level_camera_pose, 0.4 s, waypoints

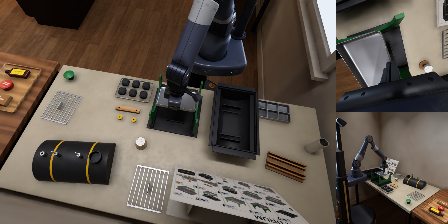R 43 721 407, 0 100 -1, -19 -1 -98, 2. Base. Camera 1630, 1 88 47, 100 -1 0
R511680352500600499481499402002 B500500500

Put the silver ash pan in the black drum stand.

R510699352500600500480500402000
